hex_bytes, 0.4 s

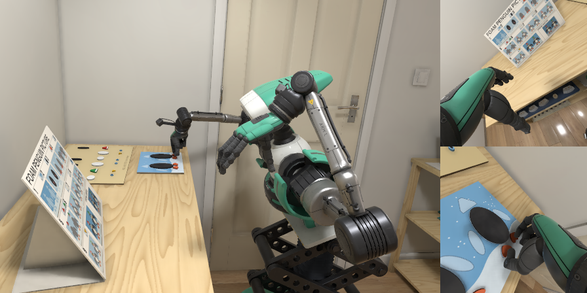R -168 545 1588, 3 100 -8, -31 8 95, 14, tips 18 26 107, 17 68 108, 6 43 74, -10 41 65, -22 39 59. L 82 289 793, -1 100 0, 99 1 13, 96, tips 15 12 123, 21 -106 124, 4 -106 125, -13 -107 122, -28 -104 102. Base. Camera 561, 2 29 96, 100 -7 0

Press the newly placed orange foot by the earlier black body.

7FE80586C800800800D9E800800800800800800800800800800800800800800800800800800800800800000800800800800800800800800800800800800800800800800800800
